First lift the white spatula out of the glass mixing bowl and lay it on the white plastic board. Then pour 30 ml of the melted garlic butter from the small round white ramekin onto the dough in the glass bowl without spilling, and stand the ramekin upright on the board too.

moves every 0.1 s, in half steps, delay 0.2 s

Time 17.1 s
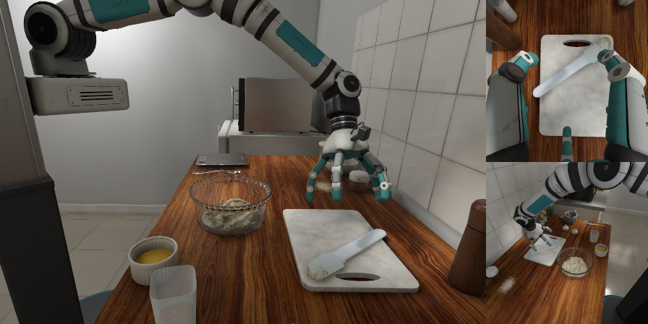C517 R559561385502589455442538573146t500421647i579474647m548566647r452567647l421475647e473450421

R417468477511514496500t500504500i491503500m498497500r506493500l509503500
R413470474511516494500t500505500i497501500m497497500r502498500l503501500
R409476475513516494500t500505500i497501500m497497500r502498500l503501500
R407482473513514496500t500499500i494502500m496494500r503495500l506502500
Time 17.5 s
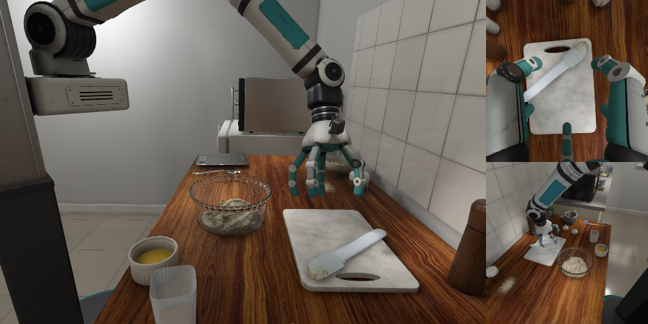C517 R545556381502592461450535579126t500428647i567478647m542558647r459557647l434479647e466433417

R407488473513514498500t500510500i478507498m487481499r513481498l522507498
R405494473513516498500t500500499i500500499m500499500r500500499l500500499
R403496472513516496500t500503500i501500500m500499500r500501500l499500500
R403498472513516496500t500497500i511497500m506509500r494509500l489496500
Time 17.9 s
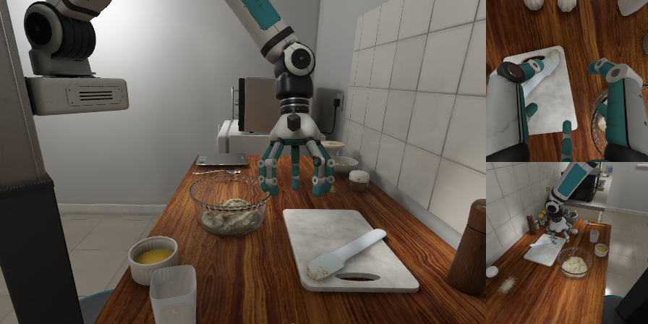C517 R525552375502595469461529587110t500433647i557481647m536550647r464549647l443481647e455419412

R403498472513516498500l494498500
R403498472513516498500
R403500472513516498500
R405506473513516498500
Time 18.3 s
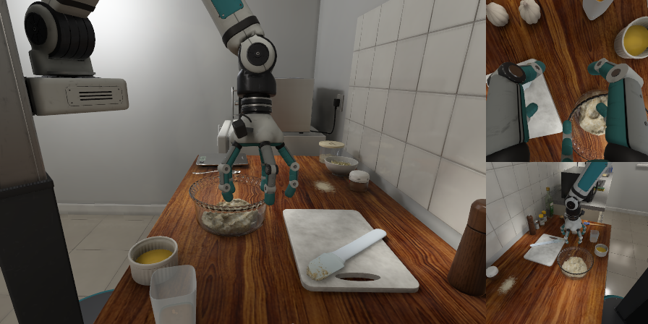C517 R505552369501598479472521594115t500434647i562480646m538553647r462553647l438480647e446411406

R407514473513518498500
R407522473512518500500
R411526476512516500500
R415532477512514500500
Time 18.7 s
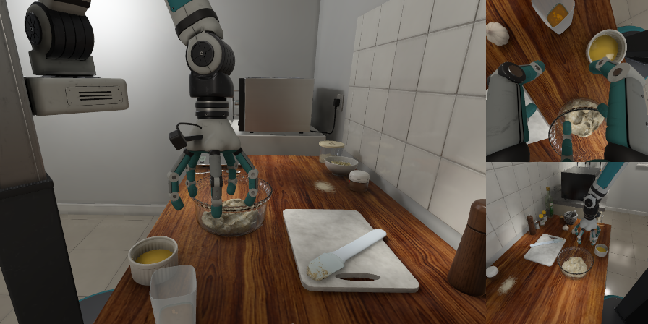C517 R484554364501599488485512598117t500433647i563480646m539554647r461554647l437479647e437406399

R425532478510514500500
R436528482508512501500
R453520490506508501500
R469512494504506501500
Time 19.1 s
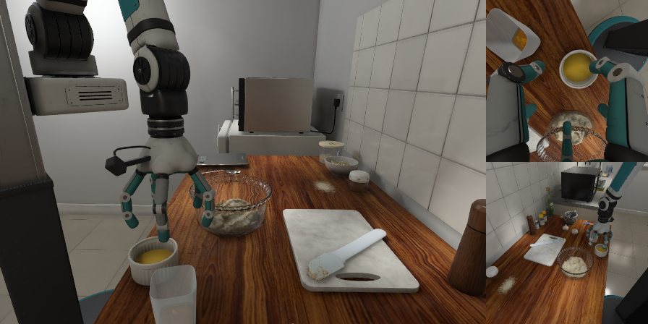C517 R466561358501600497496503600117t500433647i563480646m539554647r461554647l437479647e432407390

R484504497
R494500499
hold
R500500502
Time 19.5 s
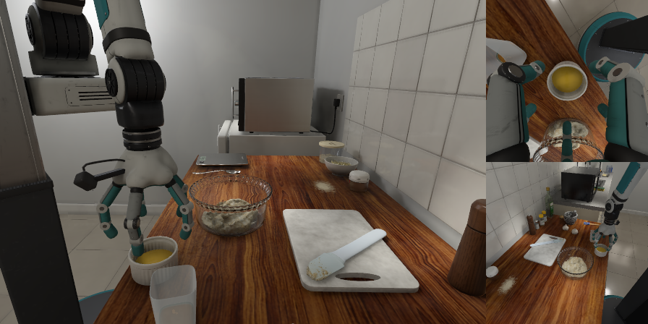C517 R459564356500600500501500600117t500433647i563480646m539554647r461554647l437479647e430408386

hold
R500504502t500506500i496501500m498497500r502497500l503501500
R500512500t500507500i495502500m498496500r503496500l505502500
R500524500i495502500m498496500r503496500
R498538502t500502500i496501500m497496500r502497500l504501500
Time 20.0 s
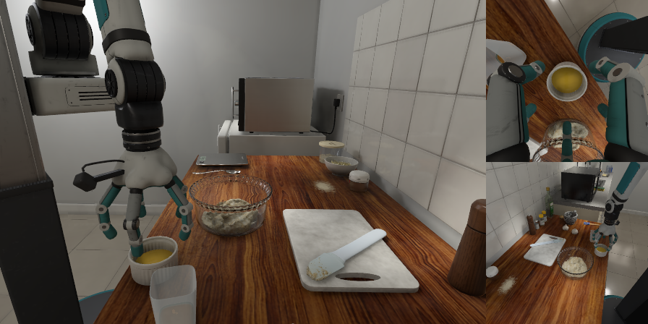C517 R459564356500600500501500600116t500435647i563480646m539554647r461554647l437480647e430409386

R498544502r501498500
R500544502t500496500m499500500l501500500
R500540502t500505499i489503499m493491499r507490499l511504499
R498534502t500501500i500500501m500499500r500499500l501500500
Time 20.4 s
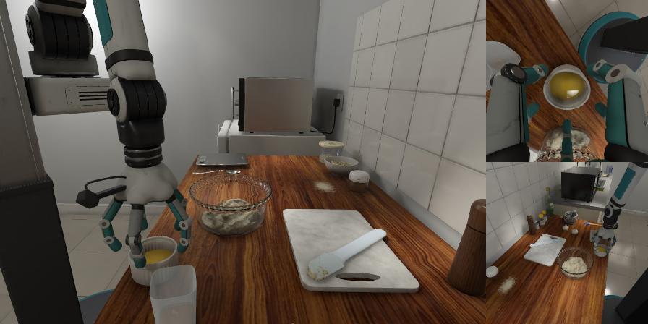C517 R458572356500600500501500600105t500440647i558481646m536549647r464549647l442481647e434414382

R498524502i502499500m501501500
R500514500
R500506502
Ri501500500
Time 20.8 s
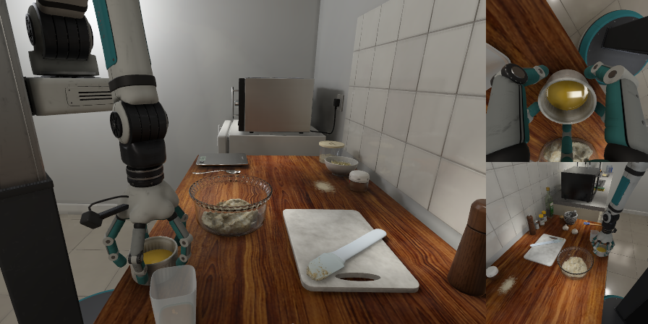C517 R458580356500600500501500600100t500441647i555482647m534546647r466546646l445482647e437420378

Rr500501500l499500500
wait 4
R500500502
hold
hold
hold
Rt500503500i496501500m498497500r502497500l503501500
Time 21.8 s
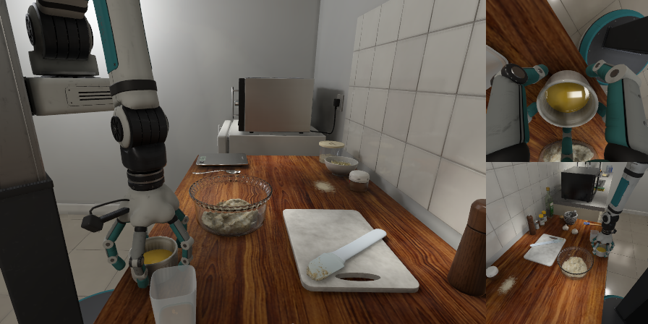C517 R459581356500600500501500600103t500440647i557481646m535548647r465548647l443482647e438421378

Rt500507500i493502500m496494500r504494500l507502500
Rt500510500i490503500m494492500r506492500l510503500
Rt500511500i490503500m494491500r506491500l510503500
Rt500504499m496495499r504495499l506502499
Rt500513496i480507495m488483495r512483495l519506495
Rt500525492i465512487m478470487r521471487l534511487
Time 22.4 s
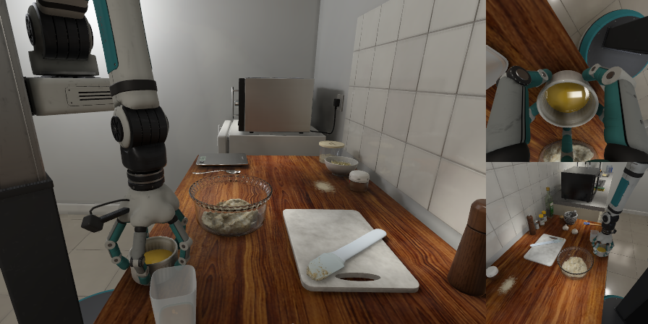C517 R459581356500600500501500600085t500450647i548484646m530541647r470541647l452484647e438421378

R500498502t500531488i458514480m474464480r525465481l541514481
Rt500530489i459514481m475465481r525466482l540513482
Ri461513482m477466482r523468483l538513483
Rt500527491i462512484m478467484r523469484l537512484
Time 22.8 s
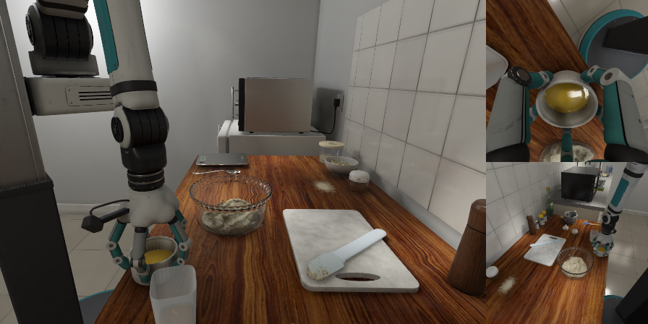C517 R459581356500600500501500600079t500452646i546485646m528539646r472538646l455485646e438421378

Rt500526491i463512485m479468485r522470485l536512485
Ri464511485
R500494502t500525492i465511486m480469486r521471486l535511486
R501490504
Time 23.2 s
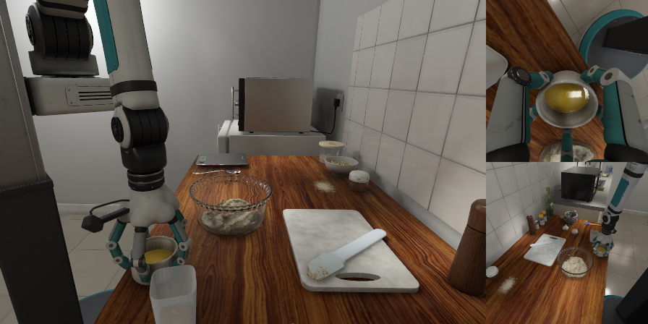C517 R459581356500600500501500600079t500452646i546485646m528539646r472538646l455485646e438421378

R503482507
R506470509
R513454517
R521442528
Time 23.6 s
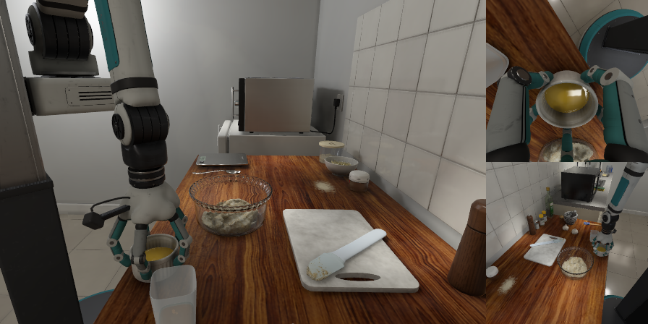C517 R459579357500600500501500600079t500452646i546485646m528539646r472538646l455485646e437420379

R528434538
R535428543
R540428548
R543436553
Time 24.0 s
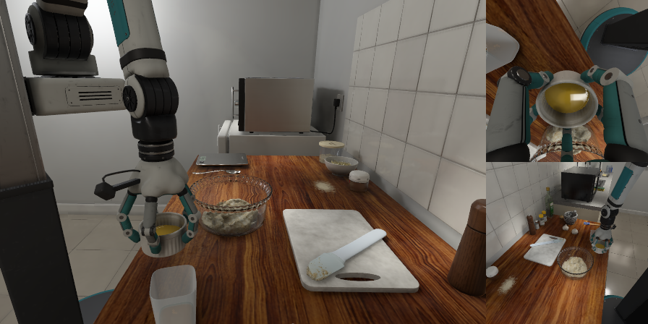C517 R464566363500600500501500600079t500452646i546485646m528539646r472538646l455485646e434408391

R545448557500500500500
R548462561498500500500
R553476564494500499500
R555490569490500500500
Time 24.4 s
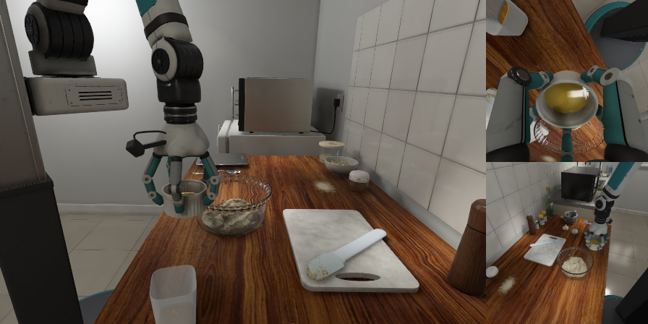C517 R473555373500600499501501600079t500452646i546485646m528539646r472538646l455485646e432402400

R555500569484500501500
R549504566478500500500
R542506558472500499500
R534506549468500498500m481469486r520470486l534510486
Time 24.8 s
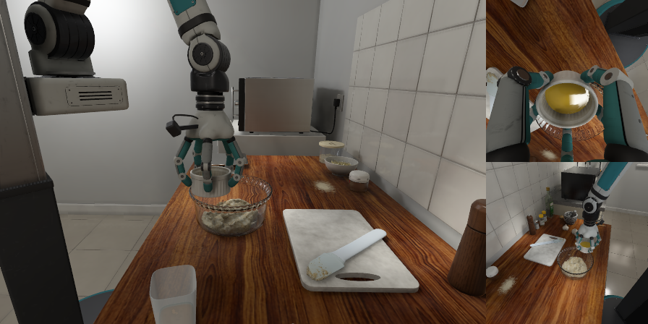C517 R485552387499600491501509600079t500452646i546485646m528539646r472538646l455485646e437402411

R524506537466500498500
R514506523466500498500
R506506511470500499500
R501504506474500499500
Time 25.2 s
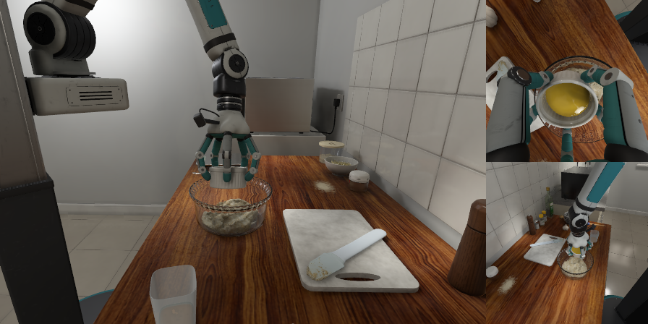C517 R492554397500595468500532595079t500452646i546485646m528539646r472538646l455485646e444405423

R497502504480502500500
R498500502486500499500
R498498500492500499500
R498498500496500499500
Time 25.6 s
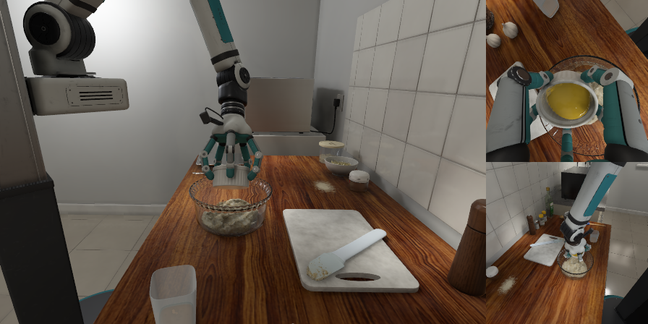C517 R494555399500587450501550587079t500452646i546485646m528539646r472538646l455485646e449409430

hold
Rm482468485l535510486
R498496500
hold
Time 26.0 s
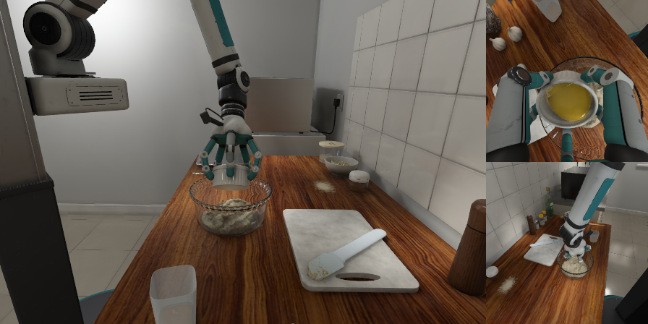C517 R494555399500585447501553585079t500452646i546485646m528539646r472538646l455485646e450410431

hold
R496498497
Ri464511485
R496496497
